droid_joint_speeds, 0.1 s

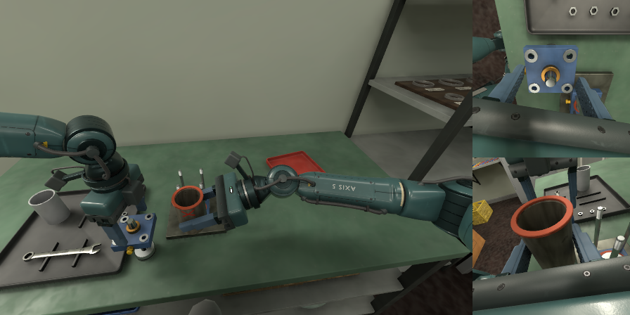R joints 65 41 -84 111 -59 26 -56, 396 56 146, -1 95 -30, 100 1 -1, 56. L joints 120 40 -127 115 -75 67 141, 405 178 124, -1 1 -100, 97 -22 -1, 78. Torso joints 409. Base. Camera 115 -11 501, 79 -10 -61, -13 -99 0

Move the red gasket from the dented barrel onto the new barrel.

[0.00, 0.00, 0.00, 0.00, 0.00, 0.00, 0.00, 0.58, 0.10, 0.01, 0.08, -0.04, 0.13, 0.13, -0.07, 0.29, 0.000, 0.000, 0.000, 0.00]
